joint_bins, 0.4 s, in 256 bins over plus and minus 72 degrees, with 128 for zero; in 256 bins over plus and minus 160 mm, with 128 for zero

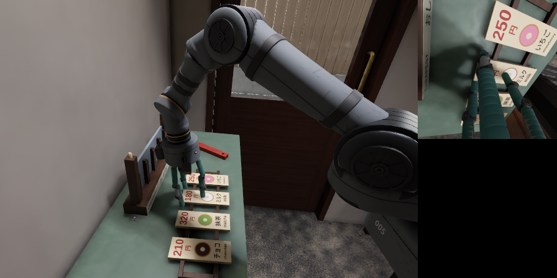R joints 10 23 57 88 -21 50 -12, 523 -263 28, -15 -1 -99, -47 -88 8, 65. Torso joints 785. Camera 446 254 515, 5 -88 -48, -100 -8 5

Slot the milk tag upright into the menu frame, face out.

128 137 103 152 149 113 112 110 128
